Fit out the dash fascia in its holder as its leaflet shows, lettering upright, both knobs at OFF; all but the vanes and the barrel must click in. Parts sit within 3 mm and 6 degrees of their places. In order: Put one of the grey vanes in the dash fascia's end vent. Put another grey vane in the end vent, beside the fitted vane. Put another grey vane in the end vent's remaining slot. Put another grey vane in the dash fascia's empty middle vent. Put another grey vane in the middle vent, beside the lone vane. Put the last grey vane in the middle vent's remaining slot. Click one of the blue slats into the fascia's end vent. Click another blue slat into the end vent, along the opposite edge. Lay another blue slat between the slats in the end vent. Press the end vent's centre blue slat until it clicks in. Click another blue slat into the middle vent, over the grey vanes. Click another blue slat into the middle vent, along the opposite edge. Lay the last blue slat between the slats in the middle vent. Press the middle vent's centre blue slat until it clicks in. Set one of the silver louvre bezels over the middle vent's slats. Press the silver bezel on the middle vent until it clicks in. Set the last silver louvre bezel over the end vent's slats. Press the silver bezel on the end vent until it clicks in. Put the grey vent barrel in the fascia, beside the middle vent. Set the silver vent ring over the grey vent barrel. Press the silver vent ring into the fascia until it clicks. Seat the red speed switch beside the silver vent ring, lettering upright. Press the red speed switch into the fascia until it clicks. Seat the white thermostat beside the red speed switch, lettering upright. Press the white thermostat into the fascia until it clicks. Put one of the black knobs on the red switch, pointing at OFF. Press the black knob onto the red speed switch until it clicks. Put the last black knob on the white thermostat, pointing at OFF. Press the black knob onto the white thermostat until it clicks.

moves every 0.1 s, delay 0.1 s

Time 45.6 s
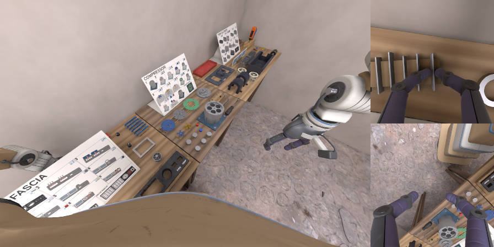C555 R580600294500600500400500499050t500466646i500533647e626520271 L339676299472595515548500588007t500514645i500490646e365559265

L501498499
Lt500497501i500501501
Lt500496501i500500501
Lt500495501
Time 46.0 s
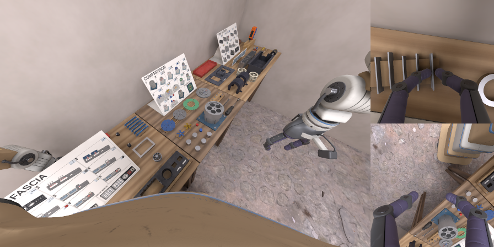C555 R580600294500600500400500499050t500466646i500533647e625520271 L339676299472595515548500588005t500513646i500491646e365559265

Lt500495500i500498500
Li500496500
Lt500498498i500495499
Lt500501497i500495499
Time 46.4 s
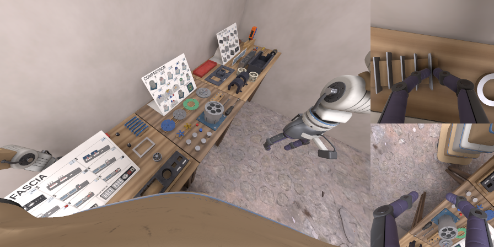C555 R580600294500600500400500499050t500466646i500533647e625520271 L339676299472595515548500588004t500510647i500489647e365559264

Lt500505498i500499500
hold
Lt500502501i500502501
Li500502501
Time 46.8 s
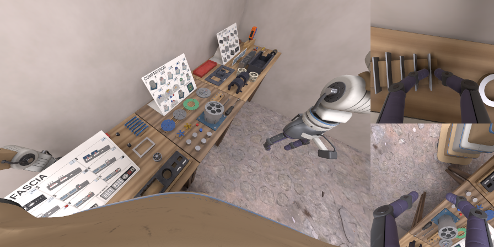C555 R580600294500600500400500499050t500466646i500533647e626520271 L339676298472595515548500588010t500513644i500486646e365559265

Lt500499501i500503501
Lt500499501i500503501
Li500502500
Li500501499
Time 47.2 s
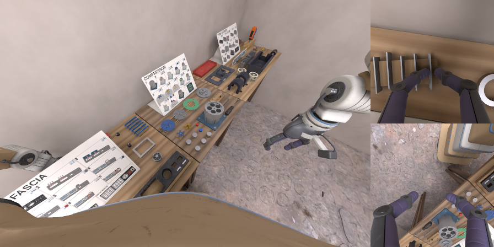C555 R580600295500600500400500499050t500466646i500533647e625520271 L339676299472595515548500588007t500512646i500488647e365559265

Li500499498
Li500498498
Li500497498
Li500498500
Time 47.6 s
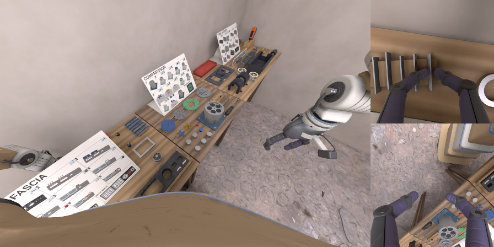C555 R580600294500600500400500499050t500466646i500533647e626520271 L339676299472595515548500588008t500512646i500488645e365559265

Li500500501
hold
Li500501501
hold
Li500501501
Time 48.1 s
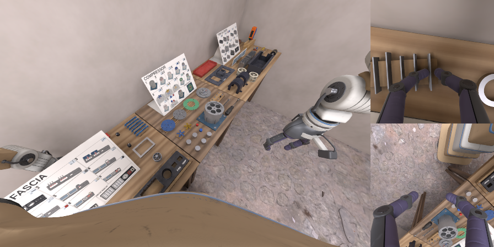C555 R580600294500600500400500499050t500466646i500533647e626520271 L339676299472595515548500588009t500512646i500487646e365559265

Li500501501
L501498499
L501498498i500500501
L500498497
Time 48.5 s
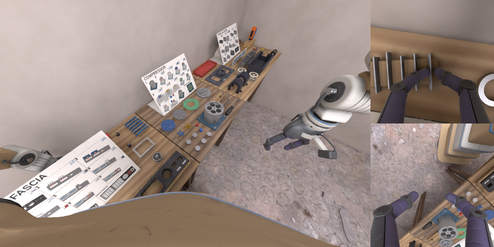C555 R580600294500600500400500499050t500466646i500533647e625520271 L339676299472595515548500588008t500512646i500487647e365559265

L499498496i500499500
L498499496i500498499
L499499496i500498498
hold
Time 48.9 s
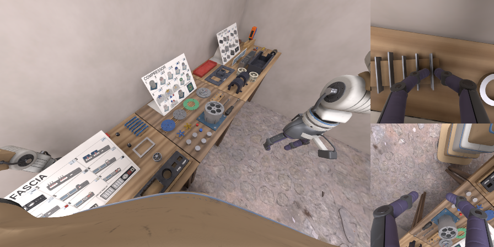C555 R580600294500600500400500499050t500466646i500533647e625520271 L338676298472595515548500588008t500512646i500487647e365558264

L501500498i500499500
Li500500501
L501500499i500501501
hold
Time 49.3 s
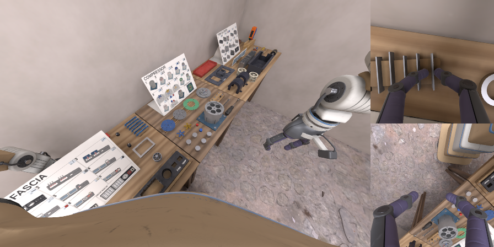C555 R580600294500600500400500499050t500466646i500533647e625520271 L338676297472595515548500588009t500512646i500486646e365558264

hold
Li500501500
Li500502500
Lt500501501
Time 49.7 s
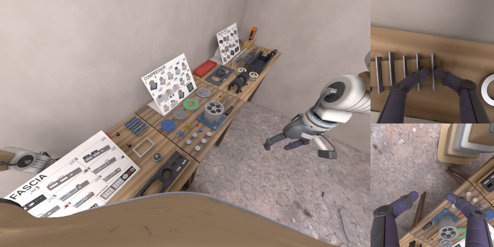C555 R580600294500600500400500499050t500466646i500533647e625520271 L338676297472595515547500588008t500512646i500487647e365558264

hold
hold
Lt500502501i500499500
hold
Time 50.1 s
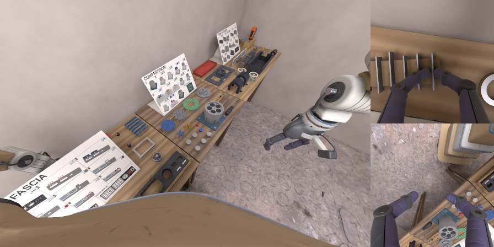C555 R580600294500600500400500499050t500466646i500533647e625520271 L338676297472595515548500588006t500511646i500488647e365558264

Lt500503501
hold
hold
hold
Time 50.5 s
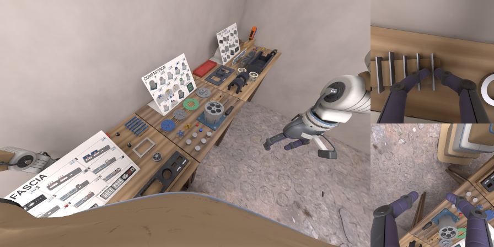C555 R580600295500600500400500499050t500466646i500533647e625520271 L338676297472595515547500588008t500512646i500487647e365558264

Lt500503500
hold
hold
Lt500501501
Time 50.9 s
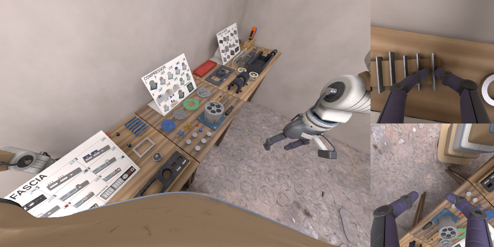C555 R580600295500600500400500499050t500466646i500533647e625520271 L338676297472595515547500588008t500513645i500488646e365558264

Lt500500502i500498501
Lt500499502i500497501
Lt500499502
Li500499500
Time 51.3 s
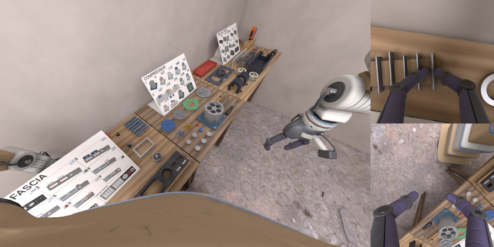C555 R580600295500600500400500499050t500466646i500533647e625520271 L338676297472595515547500588008t500511647i500486647e365558264

Lt500501500i500501500
Lt500502499
Lt500504498
Lt500504498
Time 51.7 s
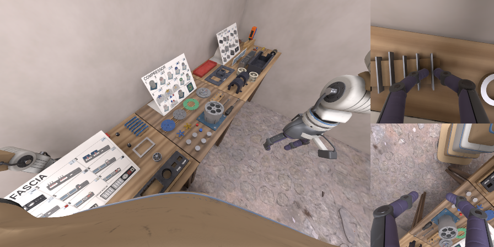C555 R580600294500600500400500499050t500466646i500533647e625520271 L338676297472595515547500588008t500511646i500487647e365558264

Li500501500
Lt500500501
L501500500t500498501i500499500
Li500498501
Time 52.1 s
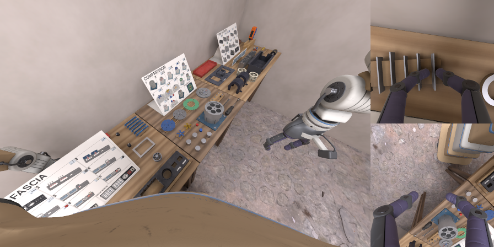C555 R580600295500600500400500499050t500466646i500533647e625520271 L338676297472595515548500588010t500514645i500488646e365559264

Lt500497501
Lt500496501
Lt500495501
hold
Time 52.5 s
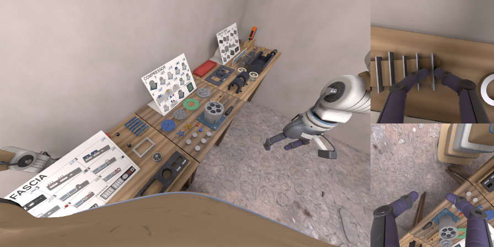C555 R580600295500600500400500499050t500466646i500533647e625520271 L338676297472595515548500588008t500511646i500486647e365559264

Lt500499500i500501500
Lt500502500i500502500
hold
L500499498
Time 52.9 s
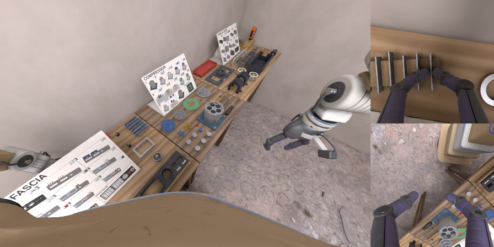C555 R580600294500600500400500499050t500466646i500533647e625520271 L338676297472595515548500588006t500509646i500487647e365558264

L501490498
L503480498499500499500t500502500i500499500
L516472492496500493500
L528470485492498486500
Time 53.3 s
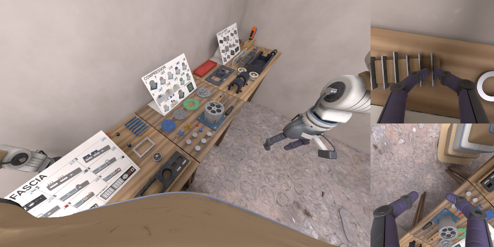C555 R580600294500600500400500499050t500466646i500533647e626520271 L339671297474595514548500588007t500511647i500487647e363555262

L535474481491494481500
L532482482492488481500
L521490489495479487500
L509495495497472493500
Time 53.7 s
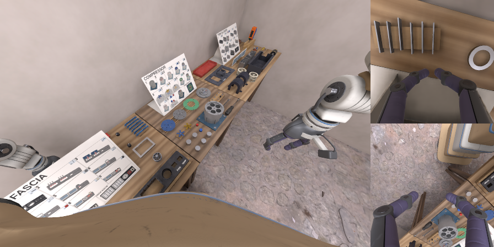C555 R580600295500600500400500499050t500466646i500533647e625520271 L352663290496600502537499593009t500512646i500487647e360547256

L501498499499468497500
L497498501500467499500
L497498502500467500500
L497498502500467500500
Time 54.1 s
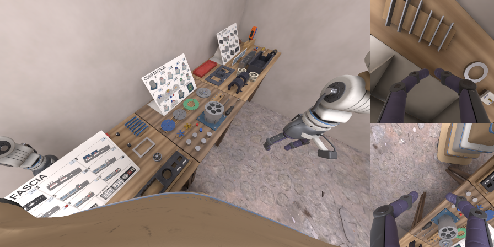C555 R580600294500600500400500499050t500466646i500533647e626520271 L352662290499600500492500600009t500512646i500487647e360548256

L496498501500468500500
L496498501500468500500
L496498501500467500500
L497498501500468500500
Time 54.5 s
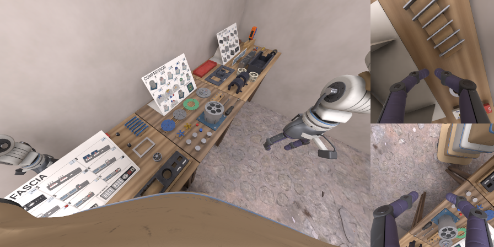C555 R580600294500600500400500499050t500466646i500533647e626520271 L350662291500600500448500585009t500512646i500487647e360548257

L497498502500468500500e502500506
L497498502500467500500
L496498502501467501500
L496499500500467501500
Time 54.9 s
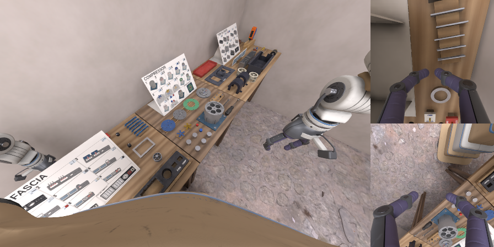C555 R580600294500600500400500499050t500466646i500533647e626520271 L349662292500600500415500553009t500512646i500487647e361549258

L496498501500467500500
L497498502500468500500
L497498502500468500500
L497498501500468500500
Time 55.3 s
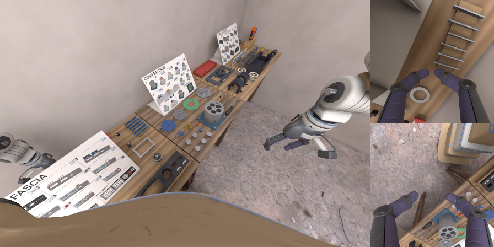C555 R580600294500600500400500499050t500466646i500533647e626520271 L347662293500600499400500508009t500512646i500487647e361550259

L496498501501467500500
L496499501501467501500
L497499501500468501500
L497498502500468500500
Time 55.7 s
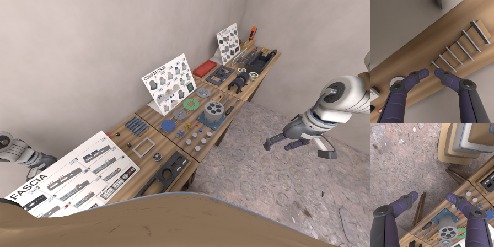C555 R580600294500600500400500499050t500466646i500533647e626520271 L345662294499600500407499462009t500512646i500487647e361551259

L496498502500468500500
L496499502501468501500
L494501503502468502500
L492505503502470503500
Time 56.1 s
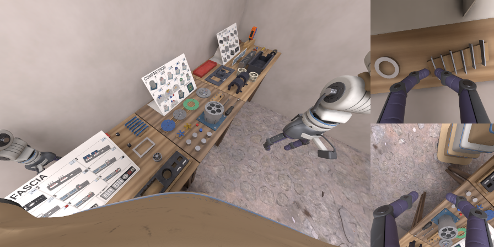C555 R580600294500600500400500499050t500466646i500533647e626520271 L343663295499600500434499425009t500512646i500487647e362552260

L491514504503481504500
L491522504503493505500
L495522502e509517512
L498515500501500502500
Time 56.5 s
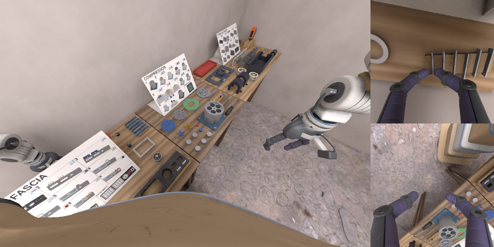C555 R580600294500600500400500499050t500466646i500533647e626520271 L339670297494600503453499412009t500512646i500487647e364558263

L500506500
hold
hold
hold
L500504499
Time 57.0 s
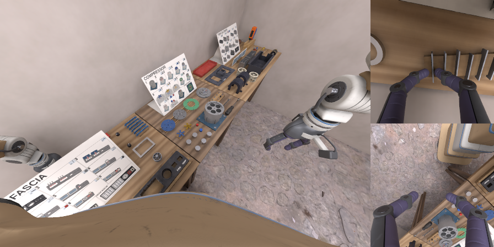C555 R580600294500600500400500499050t500466646i500533647e626520271 L338672297493600503453499412009t500512646i500487647e366560265

L499509500
L499510500
L500506499
L500503498
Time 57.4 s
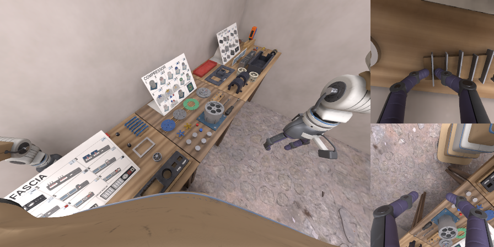C555 R580600294500600500400500499050t500466646i500533647e626520271 L338676298493600503453500412009t500512646i500487647e368564266

L501501498
Li500501500
hold
Lt500495500i500505500
hold
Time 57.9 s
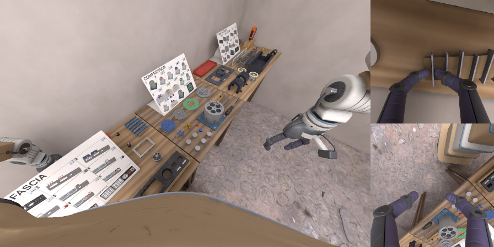C555 R580600294500600500400500499050t500466646i500533647e625520271 L337676298493600503453500412009t500512646i500487647e368565267

L501499499t500495500i500505500
L502491499t500495500i500505500
L503480499t500497498i500504498
L509466498499500497500t500492495i500513493
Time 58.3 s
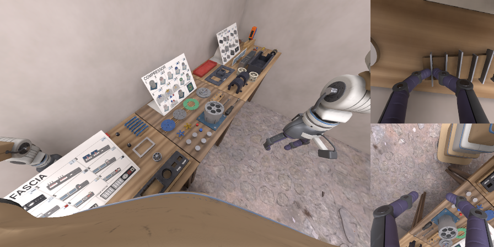C555 R580600294500600500400500499050t500466646i500533647e625520271 L338675298493600503453499412000t500508647i500491647e368563266

L518459499497501494500t500486492i500521488
L531468513497502494500t500484492i500523488
L542483531498502496500i500522488
L548492543499503498500
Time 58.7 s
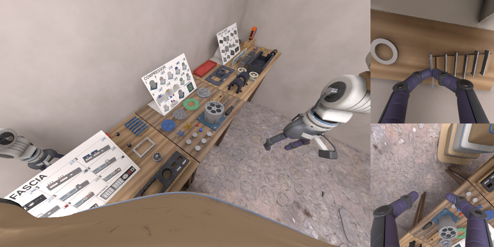C555 R580600294500600500400500499050t500466646i500533647e626520271 L344662299498600501452500412000t500506645i500492646e363553263

L547494546499503499500
L546495545499503500500
L545495544500503500500e528506540
L546494544500503500500
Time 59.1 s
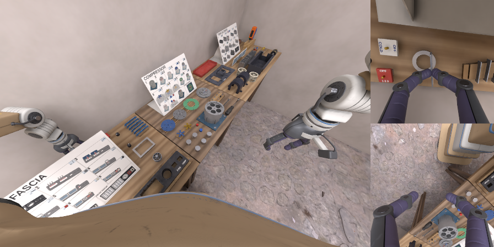C555 R580600294500600500400500499050t500466646i500533647e625520270 L363660318500600500448500414000t500506645i500492646e370556275

L547494546500504500500
L545495544500504500500
L547494543501504500500
L551492532501508501500
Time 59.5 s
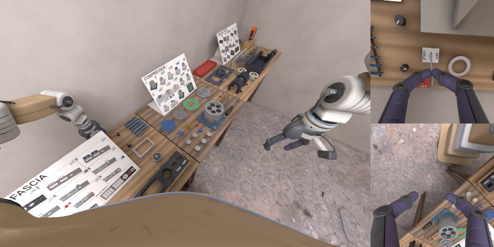C555 R580600294500600500400500499050t500466646i500533647e625520271 L382659337500600499444500417000t500506645i500492646e385559292

L558490518500513501500
L561487501500518500500
L562486488500522500500
L560486482500523500500e505492505
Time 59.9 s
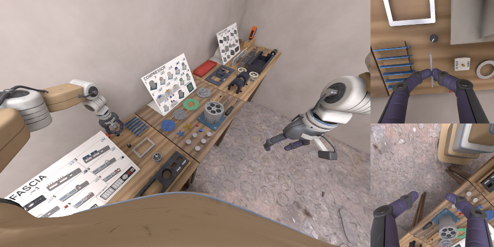C555 R580600294500600500400500499050t500466646i500533647e625520270 L404656345500600500431499428000t500506645i500492646e397558299

L561486481500523500500
L561486482500523499500
L559487481499524499500
L548491475499527500500
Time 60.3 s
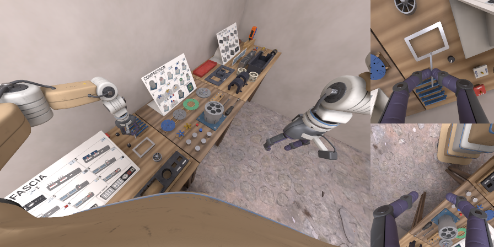C555 R580600294500600500400500499050t500466646i500533647e625520270 L430650339499600501411500455000t500506645i500492646e400556302

L534495468499531500500
L514500462499533499500
L499504458499533499500
L492506456499534500500e482500492
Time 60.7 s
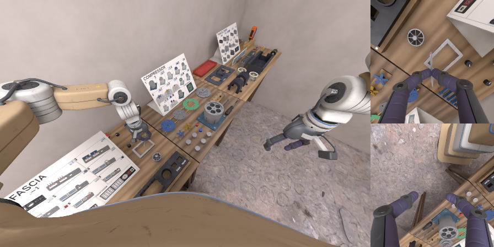C555 R580600294500600500400500499050t500466646i500533647e625520270 L444648327499600500400499496000t500506645i500492646e403556303

L491506456499534500500e485500493
L492506457499534500500
L493506456499534500500
L493506456499533500500
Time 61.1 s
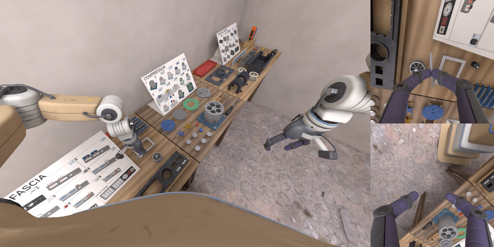C555 R580600294500600500400500499050t500466646i500533647e625520270 L442651309499600500410499544000t500506645i500492646e396556300

L493507456499534500500
L493507456500534499500
L494506455499534498500
L495506453499534498500
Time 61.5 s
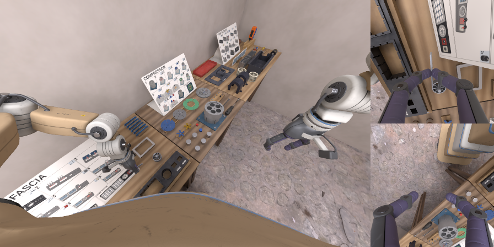C555 R580600294500600500400500499050t500466646i500533647e625520270 L439654291500600500442500581000t500506645i500492646e392560296

L495506454499534498500e495512490
L496506454500534498500e495513490
L496506454500534497500e494514487
L496507453500534497500
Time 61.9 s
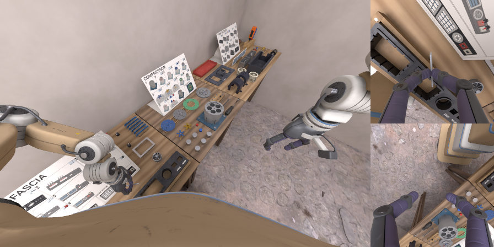C555 R580600294500600500400500499050t500466646i500533647e625520271 L437657273502600499487501599000t500506645i500492646e389566292

L496506454500534497500
L496506453500534497500
L496506456500532498500
L497508461499528498500
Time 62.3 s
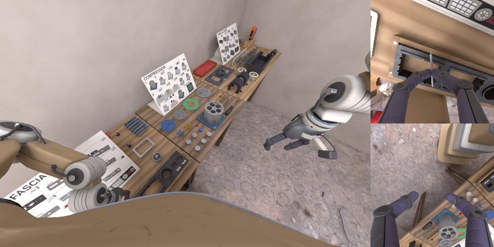C555 R580600294500600500400500499050t500466646i500533647e625520271 L435660254505600497535501594000t500506645i500492646e385573284

L498510470499523498500
L499511484500513498500
L500511494
L501507500
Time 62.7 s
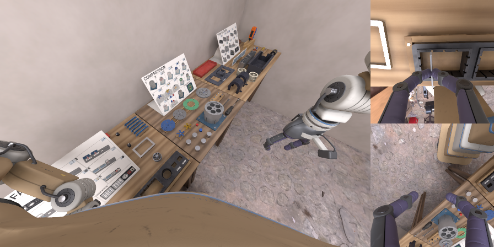C555 R580600295500600500400500499050t500466646i500533647e625520271 L434665242505600494563501578000t500506645i500492646e380578274

L501502501
hold
hold
L502501499499500501500
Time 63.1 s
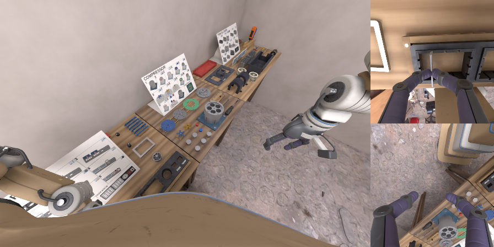C555 R580600295500600500400500499050t500466646i500533647e625520271 L434667242506600494563501577000t500506645i500492646e379578271

L502502500497501502500
L501503501498501503500
L500502500499500502500
L499502499
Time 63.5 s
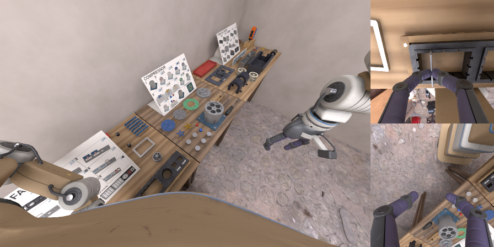C555 R580600295500600500400500499050t500466646i500533647e625520271 L435668242504600492564504577000t500506645i500492646e383580275

L499502499
hold
L500500499
hold
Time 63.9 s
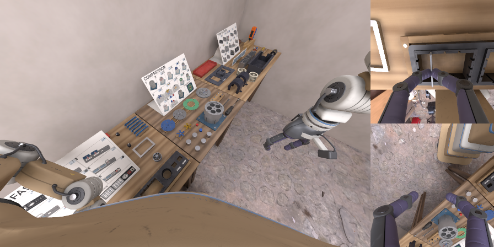C555 R580600295500600500400500499050t500466646i500533647e625520271 L435668242503600492564504577000t500506645i500492646e384581276

hold
hold
hold
L499500499
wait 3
